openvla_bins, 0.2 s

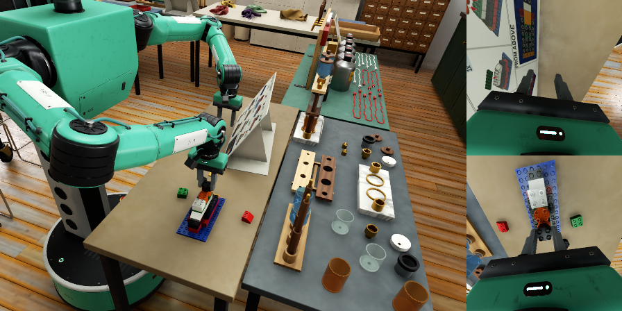R -83 91 953, -8 80 59, -95 -24 19, 30. L -31 -141 1273, -10 81 58, -95 -25 19, 45. Base. Camera 1475, 8 -80 -59

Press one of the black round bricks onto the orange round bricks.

128 131 131 128 128 128 0 128 128 128 128 128 128 105 128 128 128
